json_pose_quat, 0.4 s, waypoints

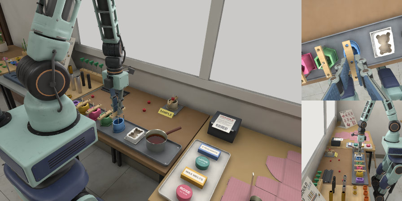R 332 26 118, 0 -1 -100, 0 -100 1, 15. Base. Camera -229 -519 634, 72 47 -52, 56 -83 3
{"arm": {"position": [0.332, 0.026, 0.118], "rotation": [0.004, 1.000, 0.001, 0.000], "gripper": 0.015}, "base": [0.000, 0.000, 0.000]}

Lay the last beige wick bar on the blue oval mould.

{"arm": {"position": [0.332, 0.026, 0.111], "gripper": 0.008}}
